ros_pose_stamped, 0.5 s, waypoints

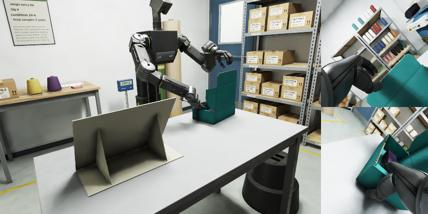R 470 -66 816, 0 -5 -100, 7 100 -5, 26, tips 13 20 105, 18 58 105, 4 60 105, -10 59 102, -23 61 92. L 565 79 1144, 49 -12 -86, -84 20 -51, 26, tips 13 -20 104, 18 -59 105, 3 -59 105, -10 -59 102, -23 -61 92. Base. Camera 1233 -1080 1281, -71 64 -29, 68 73 -5
right_pose: {position: {x: 0.4700, y: -0.0662, z: 0.8158}, orientation: {x: -0.036, y: -0.999, z: 0.024, w: 0.000}}
right_gripper: {position: 0.0265}
right_thumb: {thumb_x: 0.0128, thumb_y: 0.0199, thumb_z: 0.1045}
right_index: {index_x: 0.0178, index_y: 0.0584, index_z: 0.1052}
right_middle: {middle_x: 0.0036, middle_y: 0.0596, middle_z: 0.1053}
right_ring: {ring_x: -0.0104, ring_y: 0.0593, ring_z: 0.1023}
right_little: {little_x: -0.0228, little_y: 0.0612, little_z: 0.0920}
left_pose: {position: {x: 0.5650, y: 0.0792, z: 1.1440}, orientation: {x: -0.597, y: 0.758, z: -0.208, w: 0.161}}
left_gripper: {position: 0.0263}
left_thumb: {thumb_x: 0.0129, thumb_y: -0.0199, thumb_z: 0.1043}
left_index: {index_x: 0.0176, index_y: -0.0589, index_z: 0.1052}
left_middle: {middle_x: 0.0034, middle_y: -0.0587, middle_z: 0.1053}
left_ring: {ring_x: -0.0105, ring_y: -0.0592, ring_z: 0.1024}
left_little: {little_x: -0.0231, little_y: -0.0612, little_z: 0.0919}
base: {forward: 0.0000, left: 0.0000, turn_left: 0.000}

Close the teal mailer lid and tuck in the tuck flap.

right_pose: {position: {x: 0.4695, y: -0.0679, z: 0.8043}, orientation: {x: -0.037, y: -0.999, z: 0.034, w: 0.002}}
right_gripper: {position: 0.0369}
right_thumb: {thumb_x: 0.0127, thumb_y: 0.0201, thumb_z: 0.1045}
right_index: {index_x: 0.0185, index_y: 0.0773, index_z: 0.1061}
right_middle: {middle_x: 0.0025, middle_y: 0.0607, middle_z: 0.1073}
right_ring: {ring_x: -0.0104, ring_y: 0.0589, ring_z: 0.1023}
right_little: {little_x: -0.0228, little_y: 0.0611, little_z: 0.0920}
left_pose: {position: {x: 0.6005, y: 0.0454, z: 1.1438}, orientation: {x: -0.611, y: 0.756, z: -0.182, w: 0.147}}
left_gripper: {position: 0.0268}
left_thumb: {thumb_x: 0.0130, thumb_y: -0.0199, thumb_z: 0.1043}
left_index: {index_x: 0.0177, index_y: -0.0588, index_z: 0.1049}
left_middle: {middle_x: 0.0034, middle_y: -0.0593, middle_z: 0.1053}
left_little: {little_x: -0.0231, little_y: -0.0618, little_z: 0.0918}
base: {forward: -0.0001, left: 0.0000, turn_left: 0.000}
